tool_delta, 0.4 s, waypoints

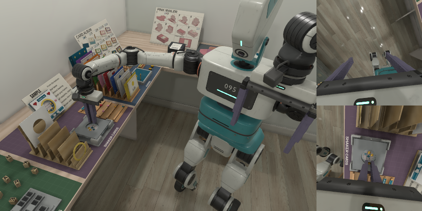R -283 699 756, 1 100 0, -95 1 31, 10. L 278 385 388, 0 100 0, -76 0 65, 128. Base. Camera 1603, 3 62 78, 100 -4 0

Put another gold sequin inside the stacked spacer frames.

R514507511499501499498 L499499500500500500500
